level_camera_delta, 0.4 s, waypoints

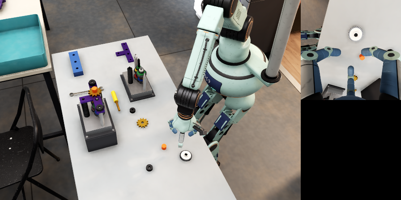R 138 1063 742, 0 100 1, -95 0 -30, 56, tips 0 -35 137, 31 18 137, -31 18 137. Base. Camera 1147, 0 75 67, 100 -1 0

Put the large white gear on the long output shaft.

R519532460499499500501t500500500i499500500m501500500 B500500500
